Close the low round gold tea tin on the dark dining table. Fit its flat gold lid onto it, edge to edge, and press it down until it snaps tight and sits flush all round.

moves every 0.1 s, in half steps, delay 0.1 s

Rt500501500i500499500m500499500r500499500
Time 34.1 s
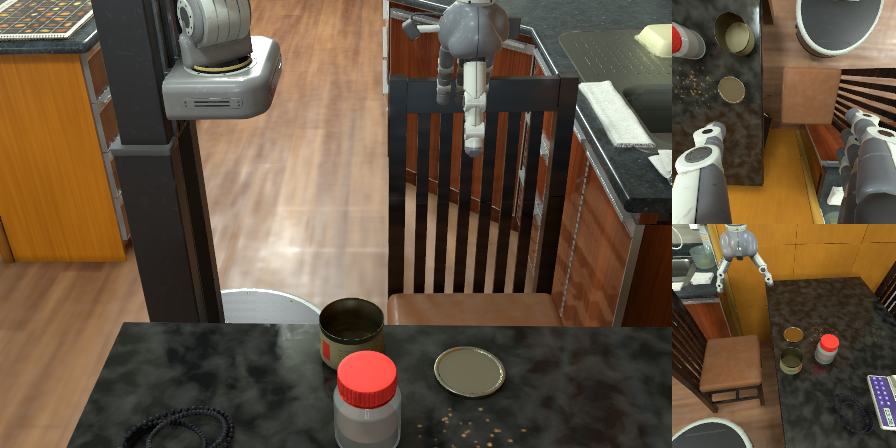C533 R547617506500600500504500600152t500408676i530590678m500590678r470590678e469520560

R500510490500504500500t500509500i500491500m500491500r500491500
R500526476500510500500t500512500i500488500m500488500r500488500
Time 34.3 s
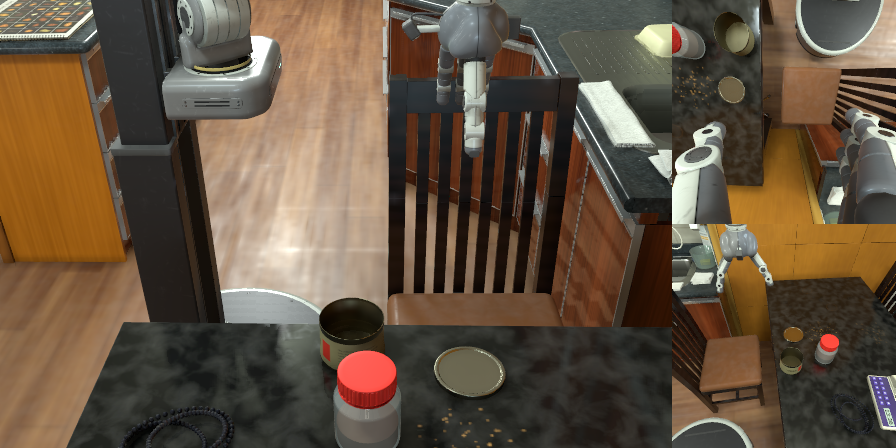C533 R547618506500600500505500600152t500411677i530587679m500587679r470587679e470520560

R498542458500516500500t500511499i500489499m500489499r500489499
R498556446500518500500t500508499i500490499m500490499r500490499
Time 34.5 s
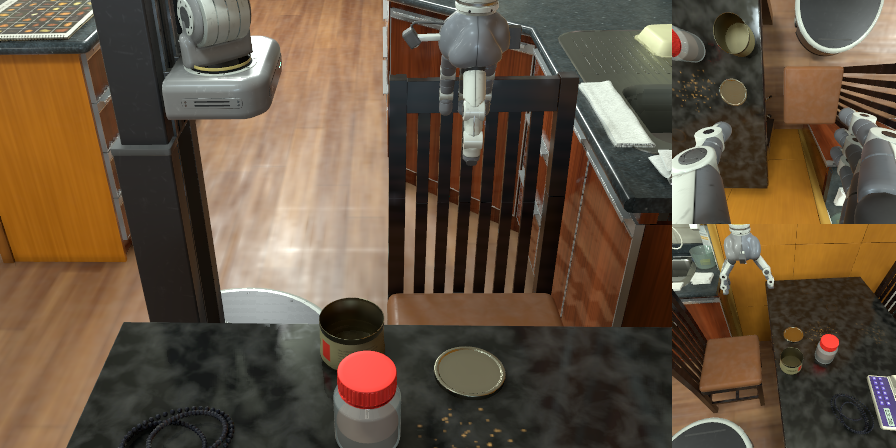C533 R547623501500600500511500599135t500419676i530578678m500578678r470578678e471523557

R498564438500520500500t500507500i500496500m500496500r500496500
R498570434500522498500t500506500i500495500m500495500r500495500
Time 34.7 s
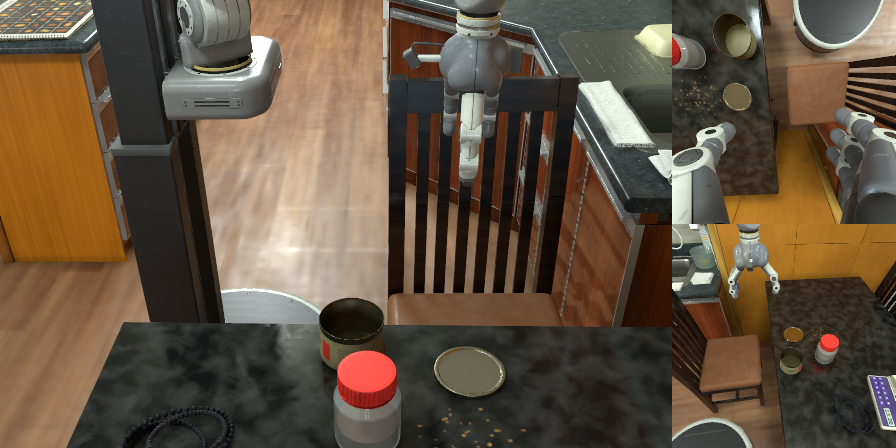C533 R547630494499600501519500598127t500423676i530573678m500573678r470573678e474527552

R496572432500524498500t500499501
R496572432500524498500t500508502i500491501m500491501r500491501
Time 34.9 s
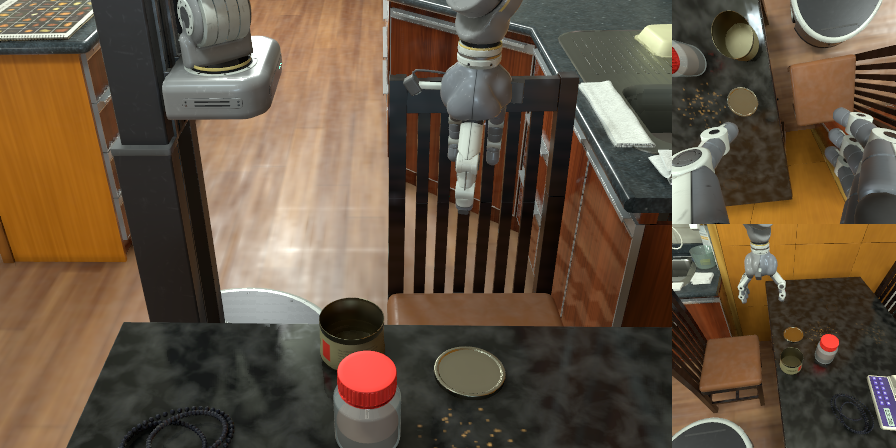C533 R547636489500600501525499597123t500425676i530572678m500572678r470572678e476529549

R498574430500524498500t500502499i500499500m500499500r500499500
R498576432498524500500t500504499i500498500m500498500r500498500
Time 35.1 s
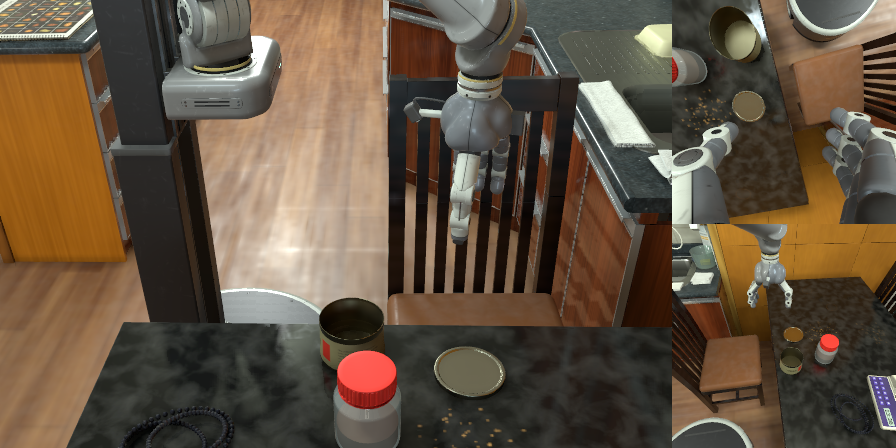C533 R546646479500600502537498593116t500428677i530567679m500567679r470567679e480539541

R496576434498526500500t500511500i500495500m500495500r500495500
R498576436498524498500t500499499i500502500m500502500r500502500
